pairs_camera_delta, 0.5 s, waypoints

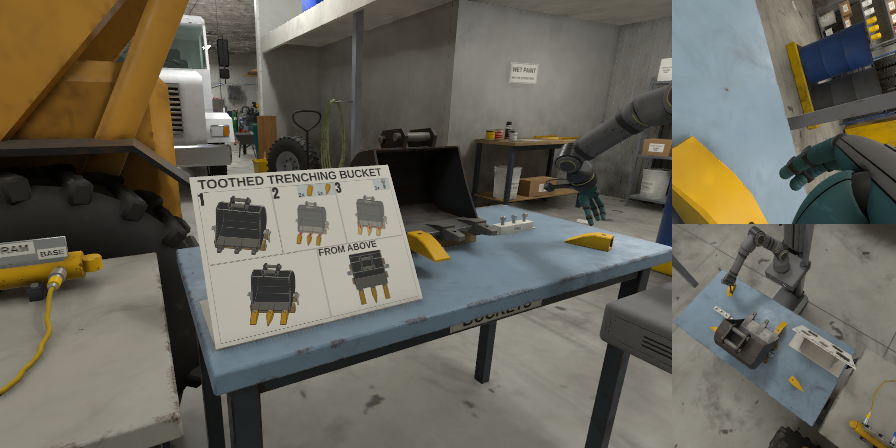R 746 -13 1129, 25 97 -1, 73 -18 66, 68, tips 13 -1 105, 17 80 106, 3 80 106. Base. Camera 378, 0 -96 -27

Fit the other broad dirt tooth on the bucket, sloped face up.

position x=+1 y=+52 z=+22 rotation rx=+0.1 ry=-0.2 rz=-0.2 grip=-13 thumb thumb_x=+0 thumb_y=+6 thumb_z=+0 index index_x=+0 index_y=-5 index_z=+0 middle middle_x=+0 middle_y=-9 middle_z=+0 | base forward=+0 left=+0 turn_left=+0.0
